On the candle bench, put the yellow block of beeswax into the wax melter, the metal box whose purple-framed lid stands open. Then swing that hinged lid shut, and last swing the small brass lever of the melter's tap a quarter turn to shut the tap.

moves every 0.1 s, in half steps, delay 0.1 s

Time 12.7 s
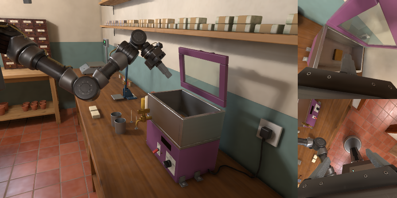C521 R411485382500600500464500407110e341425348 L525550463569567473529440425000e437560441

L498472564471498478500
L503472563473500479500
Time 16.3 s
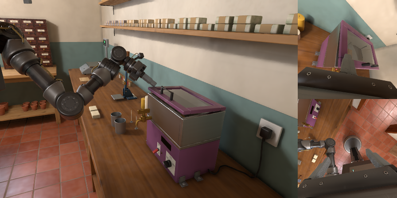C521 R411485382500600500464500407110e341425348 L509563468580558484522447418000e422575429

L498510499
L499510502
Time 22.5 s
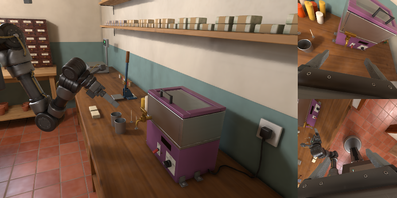C521 R411485382500600500464500407110e341425348 L464578445570571507532478408110e385603456

hold
hold
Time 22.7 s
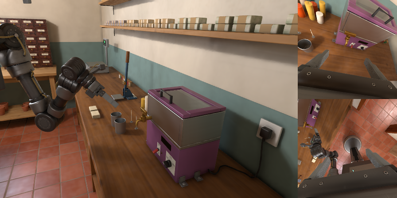C521 R411485382500600500464500407110e341425348 L464578445570571507532478408110e385603456

hold
hold
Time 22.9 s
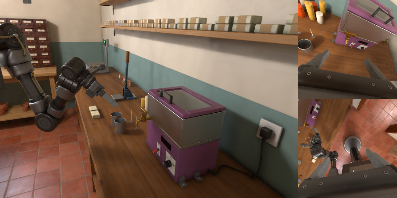C521 R411485382500600500464500407110e341425348 L464578445570571507532478408110e385603456

hold
hold
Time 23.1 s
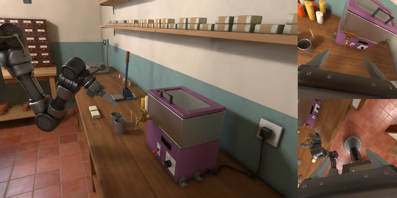C521 R411485382500600500464500407110e341425348 L464578445570571507532478408110e385603456

hold
hold
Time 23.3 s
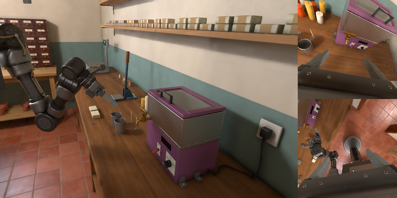C521 R411485382500600500464500407110e341425348 L464578445570571507532478408110e386603456

hold
hold
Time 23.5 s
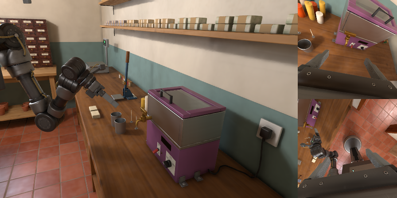C521 R411485382500600500464500407110e341425348 L464578445570571507532478408110e386603456

hold
hold
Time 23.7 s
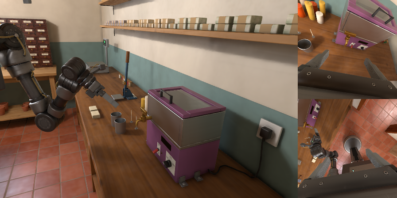C521 R411485382500600500464500407110e341425348 L464578445570571507532478408110e386603456

done
